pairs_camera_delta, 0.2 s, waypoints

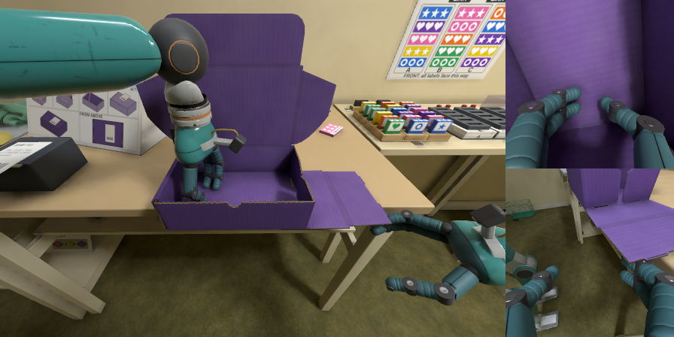R 230 143 314, -86 24 46, 25 -60 76, 83, tips 0 -51 146, 12 50 147, -12 50 147. L -93 43 373, -1 79 61, -26 59 -77, 25, tips 0 22 146, 12 -20 146, -12 -20 147. Base. Head 0 38. Camera 1043, 0 -79 -62

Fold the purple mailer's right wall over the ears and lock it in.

R: position x=+0 y=-53 z=-29 rotation rx=-1.9 ry=-1.1 rz=-4.6 grip=+1 thumb thumb_x=+0 thumb_y=+0 thumb_z=+0 index index_x=+0 index_y=+0 index_z=+0 middle middle_x=+0 middle_y=+0 middle_z=+0 | L: position x=-2 y=+10 z=+5 rotation rx=-0.7 ry=+0.4 rz=+0.7 grip=+6 thumb thumb_x=+0 thumb_y=+0 thumb_z=+0 index index_x=+0 index_y=-6 index_z=+3 middle middle_x=+0 middle_y=-6 middle_z=+3 | base forward=+0 left=+0 turn_left=+0.0 | head pan=+0.0 tilt=-0.2
